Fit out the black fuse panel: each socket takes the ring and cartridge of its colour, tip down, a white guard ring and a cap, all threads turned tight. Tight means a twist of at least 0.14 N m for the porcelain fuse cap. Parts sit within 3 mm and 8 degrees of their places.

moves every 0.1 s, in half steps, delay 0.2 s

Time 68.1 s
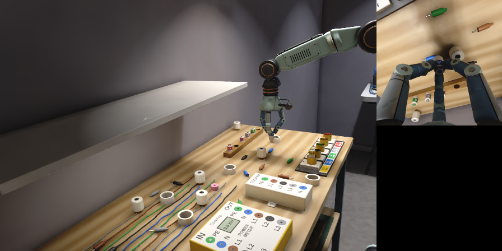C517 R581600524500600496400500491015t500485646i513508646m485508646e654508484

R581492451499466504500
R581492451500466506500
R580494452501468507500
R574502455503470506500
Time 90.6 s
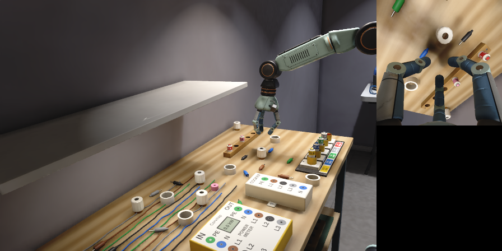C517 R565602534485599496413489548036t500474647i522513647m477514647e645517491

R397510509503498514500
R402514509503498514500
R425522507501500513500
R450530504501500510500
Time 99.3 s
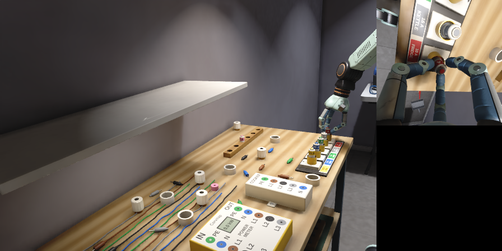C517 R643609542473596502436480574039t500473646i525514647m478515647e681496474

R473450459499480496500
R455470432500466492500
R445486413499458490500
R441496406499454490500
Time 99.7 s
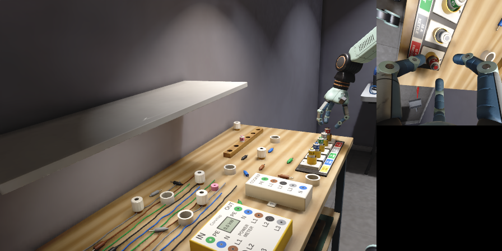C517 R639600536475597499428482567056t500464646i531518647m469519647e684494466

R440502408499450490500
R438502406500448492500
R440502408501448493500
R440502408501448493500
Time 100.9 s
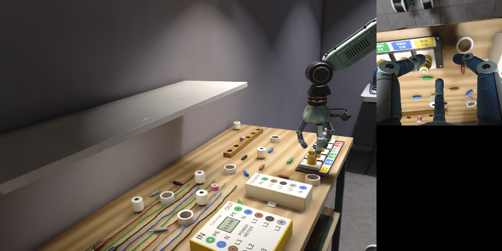C517 R601602478500600496406499466056t500464646i531518647m469519647e676496469

R482544459501482501500
R490546476501490501500
R496530490
R500510497
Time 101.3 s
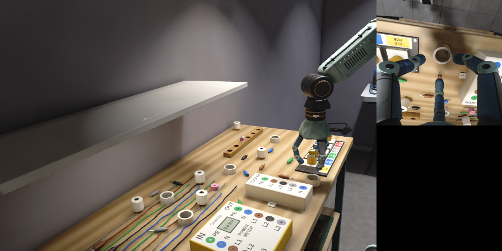C517 R594611465501600500415501447056t500464646i531518647m469519647e665499467

hold
hold
R500514503499498501500
R500528503
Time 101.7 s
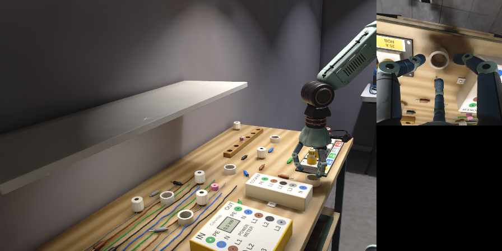C517 R594613464500600500416501446056t500464646i531518647m469519647e664500467

R501532501
R501530501
R500522500
R500514500
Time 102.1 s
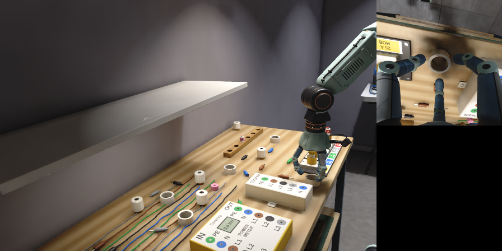C517 R594619465500600500416500445056t500464646i531518647m469519647e661501468

R500506500
hold
hold
Rt500505500i496498500m504497500
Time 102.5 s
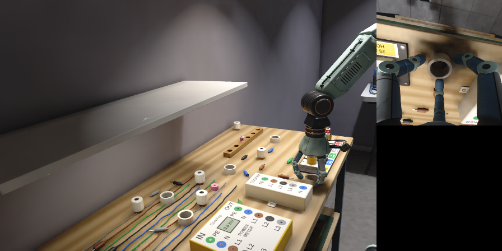C517 R594622465500600500416500446056t500464646i531518647m469519647e660502468

hold
Rt500505500i496498500m504497500
Rt500505500i496498500m504498500
Rt500505500i496498500m504498500
Rt500505500i496498500m504498500
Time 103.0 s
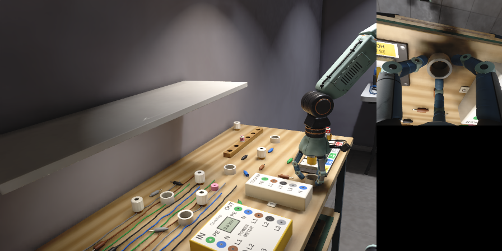C517 R594621465500600500416500446048t500469646i528516647m472516646e660502468

Rt500502499i497498499m503498499
Rt500508497i490494496m510494496
Rt500513495i483490492m517490492
Rt500515494i481489491m519489491
R500496500
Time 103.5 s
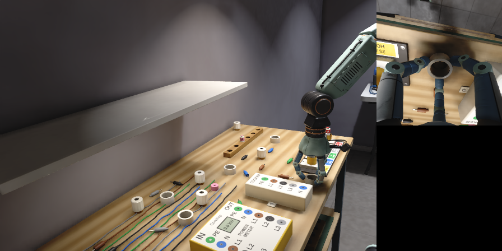C517 R594621465500600500416500446041t500473646i525514646m475514646e660502468

R501472504
R501444510500502500500
R507430527
R512432544500504500500
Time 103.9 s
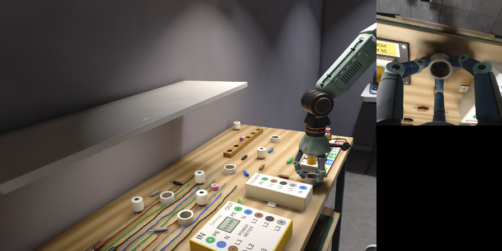C517 R594619465500600500416500446040t500473646i525514646m475514646e662501468

R521438564501506499500
R528444577500508497500
R538454584500508497500
R545464588501508499500
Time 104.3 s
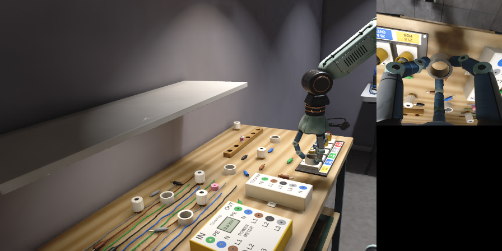C517 R597603476500600500414500449040t500473646i525514646m475514646e674497469

R549474584501510501500
R550482580500510500500
R545502565501506499500
R536526548503504500500
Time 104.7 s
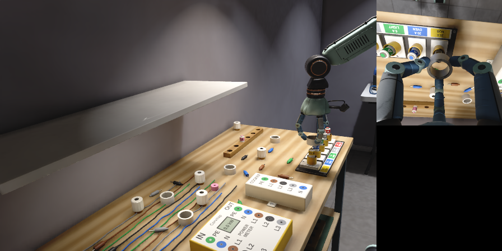C517 R607595495499600499411499455040t500473646i525514646m475514646e682495468

R520542526503504500500
R508544509501502499500
R501530501
hold
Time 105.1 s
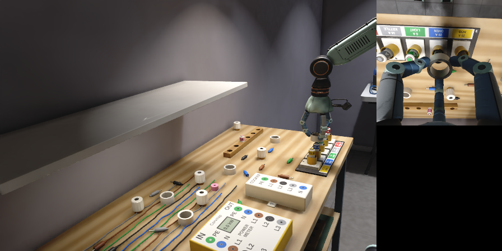C517 R614601503500600500409499458040t500473646i525514646m475514646e681495469

hold
hold
R500502500
R499506501
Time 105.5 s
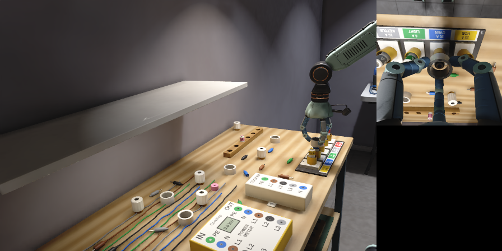C517 R614604504500600500409500458040t500473646i525514646m475514646e680495469

R499510501
R500512500
R500512500
R500512500
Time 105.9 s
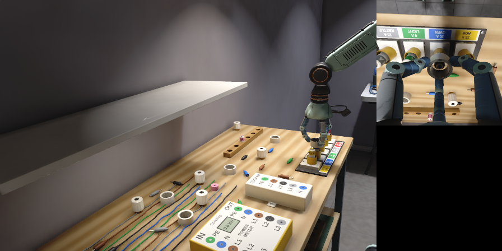C517 R614605504500600500409500458040t500473646i525514646m475514646e679496469

R500512500
R500512500
R500510500
R499510501
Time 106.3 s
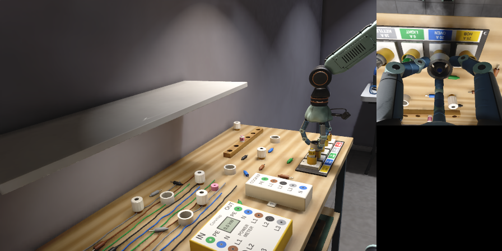C517 R614608504500600500409500458040t500473646i525514646m475514646e677496470

R499510501
R500512500
R501512499
R500510500
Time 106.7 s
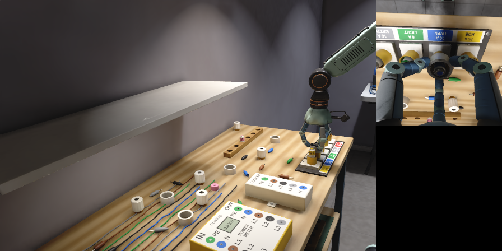C517 R614611504500600500409500458040t500473646i525514646m475514646e676497471

R500510500
R500512500
R500512500
R500510500
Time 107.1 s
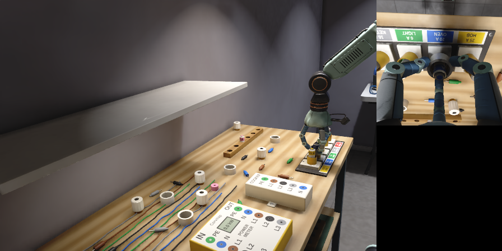C517 R614613504500600500409500458040t500473646i525514646m475514646e675497472

R500510500
R500512500
R500510500
hold
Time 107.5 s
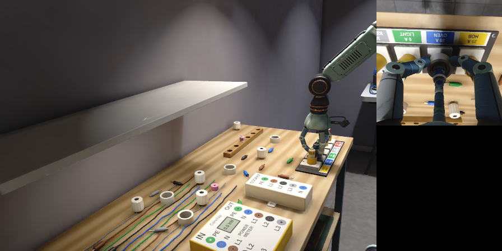C517 R614616504500600500409500458040t500473646i525514646m475514646e673498473

hold
R500502500500496500500t500507498i490495497m510495497
R500502500500494500500t500499500i499500500m501500500
R500500500500492500500t500498500i502501500m498501500
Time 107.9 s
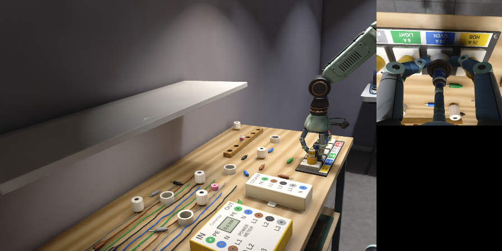C517 R614616504500600500409500458040t500474646i525514646m475514646e673498473

R500500500500492500500t500496500i503502500m497502500
Rt500493500i506503500m494503500
R499494501t500493500i506503500m494503500
R499468501i503502500m497502500
